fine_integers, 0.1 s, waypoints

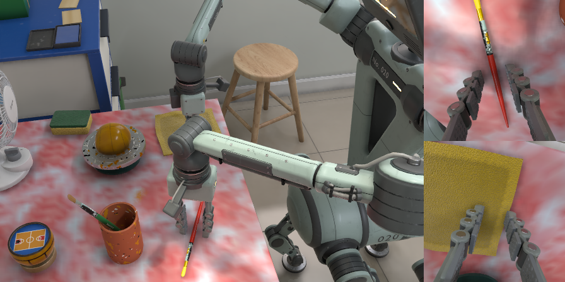R 551 -71 23, 1 0 -100, -1 100 0, 32. L 587 185 20, 0 0 -100, 93 -37 0, 34. Camera 652 729 751, -14 -73 -67, -98 19 -1
55057,-7115,2321,-131,31350,9,3227,58737,18486,1987,-25992,-17638,-21,3424

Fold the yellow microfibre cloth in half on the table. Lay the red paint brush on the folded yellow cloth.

55113,-7170,2195,-264,31384,25,1649,58763,18464,1784,-25996,-17639,-26,675
